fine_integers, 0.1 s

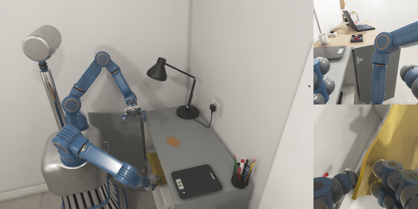R 479 -109 464, 59 41 -70, 57 40 72, 15, tips 0 -20 116, 15 17 118, -15 17 118. L 391 -25 968, -3 -100 -8, -100 3 0, 82, tips 0 53 116, 15 -51 117, -15 -51 117. Camera 274 -1136 1760, 19 82 -53, 97 -24 -4
47931,-10941,46433,12074,23034,9748,1454,0,-2005,11620,1550,1713,11820,-1517,1706,11819,39054,-2548,96774,12412,-12845,11466,8154,0,5300,11610,1521,-5114,11737,-1519,-5114,11737

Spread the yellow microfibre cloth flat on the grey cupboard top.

47829,-11101,46695,12070,23028,9745,243,0,-1405,11620,1550,913,12020,-1517,906,12019,39055,-2548,96769,12414,-12848,11466,8163,0,5327,11608,1521,-5111,11733,-1519,-5111,11733
